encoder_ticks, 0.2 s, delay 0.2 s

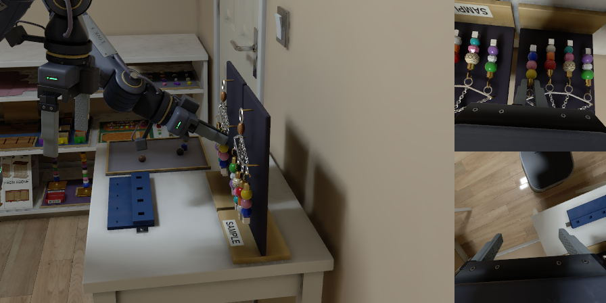R joints 1 7 -4 99 -19 80 18, 377 -312 268, -11 2 -99, 30 95 -2, 110. L joints -36 61 -6 83 -109 38 120, 659 -70 155, 86 0 -50, 0 100 0, 11. Torso joints 515. Base. Camera 486 -1196 594, 15 91 -38, 99 -16 0
2060,2125,2002,3169,1828,2962,2253,110,1637,2742,1984,2992,808,2479,3416,11,515,0,0,2048

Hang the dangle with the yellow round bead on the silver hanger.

2060,2125,2002,3169,1828,2962,2253,110,1643,2752,1984,2975,811,2473,3408,0,515,0,0,2048
